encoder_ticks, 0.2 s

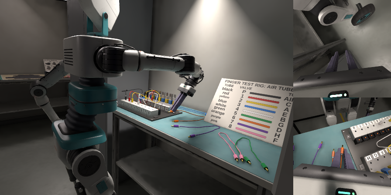R joints 89 19 -102 50 122 -99 53, 491 -141 918, -48 20 -86, 38 92 0, 12. L joints -51 17 11 73 113 -27 -31, 64 372 513, 49 -19 -85, -77 36 -52, 30. Torso joints 377. Base. Camera -250 -860 1207, 58 78 -21, 81 -59 5
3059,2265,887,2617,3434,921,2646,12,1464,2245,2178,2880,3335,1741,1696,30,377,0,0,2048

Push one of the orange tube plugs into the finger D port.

3141,2292,885,2766,3408,960,2721,0,1463,2245,2179,2882,3332,1741,1699,30,376,0,0,2048
